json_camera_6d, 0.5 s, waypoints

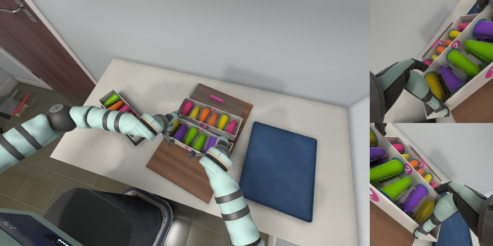R 130 101 663, 5 42 91, 49 -80 35, 81, tips 9 -16 101, 18 90 103, 4 89 104. L -45 15 713, 5 42 90, -49 80 -35, 81, tips 8 17 100, 18 -89 103, 4 -88 105. Base. Camera 760, -5 -42 -91
{"right": {"position": [0.130, 0.101, 0.663], "rotation": [-0.871, -0.426, 0.244, 0.489, -0.801, 0.345], "gripper": 0.081, "thumb": [0.009, -0.016, 0.101], "index": [0.018, 0.090, 0.103], "middle": [0.004, 0.089, 0.104]}, "left": {"position": [-0.045, 0.015, 0.713], "rotation": [0.870, 0.426, -0.246, -0.490, 0.799, -0.348], "gripper": 0.081, "thumb": [0.008, 0.017, 0.100], "index": [0.018, -0.089, 0.103], "middle": [0.004, -0.088, 0.105]}, "base": [0.000, 0.000, 0.000]}

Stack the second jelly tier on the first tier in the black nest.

{"right": {"position": [0.078, 0.071, 0.642], "rotation": [-0.846, -0.465, 0.259, 0.530, -0.779, 0.335], "gripper": 0.078, "thumb": [0.009, 0.003, 0.105], "index": [0.018, 0.073, 0.107], "middle": [0.004, 0.074, 0.105]}, "left": {"position": [-0.093, -0.022, 0.694], "rotation": [0.847, 0.464, -0.262, -0.530, 0.779, -0.336], "gripper": 0.078, "thumb": [0.009, -0.003, 0.106], "index": [0.017, -0.073, 0.106], "middle": [0.004, -0.076, 0.106]}, "base": [0.000, 0.000, 0.000]}
